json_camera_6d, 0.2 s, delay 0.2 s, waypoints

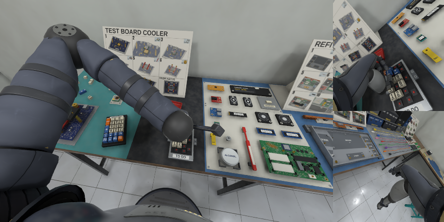R 701 304 179, 0 62 78, 92 -30 24, 96, tips 15 -12 123, 21 106 124, 4 106 125, -13 107 122, -28 104 102. L 56 76 512, 0 62 78, -15 78 -61, 5, tips 18 -32 106, 18 -60 108, 6 -45 64, -10 -41 57, -22 -42 52. Base. Camera 1336, 0 -62 -78
{"right": {"position": [0.701, 0.304, 0.179], "rotation": [-0.389, -0.722, 0.573, 0.921, -0.305, 0.242], "gripper": 0.096, "thumb": [0.015, -0.012, 0.123], "index": [0.021, 0.106, 0.124], "middle": [0.004, 0.106, 0.125], "ring": [-0.013, 0.107, 0.122], "little": [-0.028, 0.104, 0.102]}, "left": {"position": [0.056, 0.076, 0.512], "rotation": [0.989, 0.119, -0.092, -0.150, 0.776, -0.613], "gripper": 0.005, "thumb": [0.018, -0.032, 0.106], "index": [0.018, -0.060, 0.108], "middle": [0.006, -0.045, 0.064], "ring": [-0.010, -0.041, 0.057], "little": [-0.022, -0.042, 0.052]}, "base": [0.000, 0.000, 0.000]}

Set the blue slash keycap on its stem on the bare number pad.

{"right": {"position": [0.700, 0.304, 0.179], "rotation": [-0.394, -0.721, 0.570, 0.919, -0.309, 0.244], "gripper": 0.096, "thumb": [0.015, -0.012, 0.123], "index": [0.021, 0.106, 0.124], "middle": [0.004, 0.106, 0.125], "ring": [-0.013, 0.107, 0.122], "little": [-0.028, 0.104, 0.102]}, "left": {"position": [0.056, 0.081, 0.517], "rotation": [0.988, 0.119, -0.100, -0.155, 0.779, -0.608], "gripper": 0.001, "thumb": [0.017, -0.035, 0.105], "index": [0.018, -0.057, 0.106], "middle": [0.007, -0.045, 0.064], "ring": [-0.010, -0.040, 0.059], "little": [-0.021, -0.041, 0.053]}, "base": [0.000, 0.000, 0.000]}
